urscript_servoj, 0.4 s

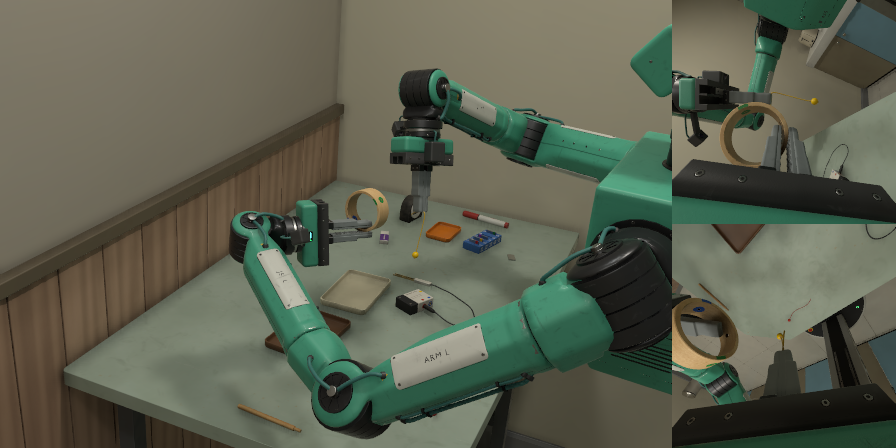R joints 81 31 -62 108 -74 100 106, 489 -58 340, -20 30 -93, -46 -87 -18, 0. L joints 51 15 -37 73 -47 101 -149, 562 13 300, -67 -74 0, -15 14 -98, 8. Torso joints 688. Camera -55 1201 891, 45 -80 -40, -86 -51 5
servoj([1.4183, 0.5414, -1.0853, 1.8830, -1.2972, 1.7392, 1.8448]) # right
rq_move(255) # right
servoj([0.8977, 0.2537, -0.6485, 1.2683, -0.8245, 1.7573, -2.6004]) # left
rq_move(237) # left
set_torso([0.688])

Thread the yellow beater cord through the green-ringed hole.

servoj([1.4874, 0.6046, -1.0298, 1.8449, -1.1234, 1.7555, 1.6789]) # right
servoj([0.9242, 0.1577, -0.6843, 1.2241, -0.8737, 1.6953, -2.6065]) # left
rq_move(254) # left
set_torso([0.685])
